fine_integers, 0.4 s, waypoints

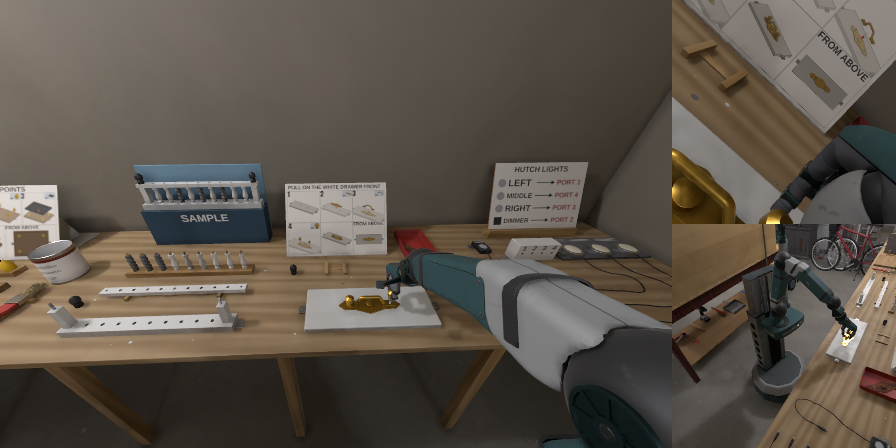R 526 121 922, 0 0 -100, 98 22 0, 11, tips 15 28 124, 15 63 126, 7 45 62. Base. Head 12 31. Camera 28 191 1451, 84 17 -52, 20 -98 0
52572,12100,92230,-19624,-24473,27,1145,1514,2768,12414,1509,6307,12585,677,4520,6246,0,0,0,2014,5434

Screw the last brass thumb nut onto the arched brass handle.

52600,11924,91403,-19651,-24503,80,0,1613,4051,12111,1684,5014,12196,674,4522,6236,10,1,-3,2008,5453
